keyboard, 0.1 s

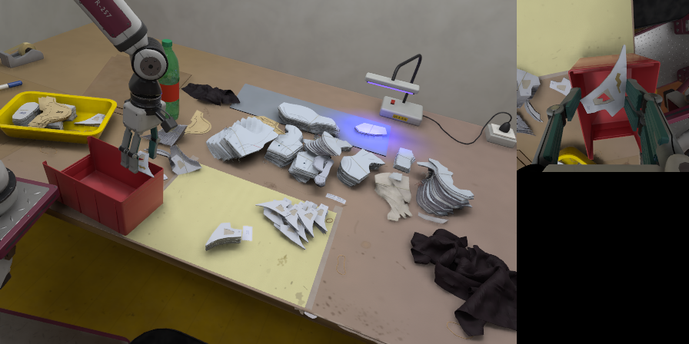R -211 564 743, -11 99 -3, -52 -9 -85, 61. Camera 737, 8 61 79, 99 -12 0

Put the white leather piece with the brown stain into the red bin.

> a19 f2 q1
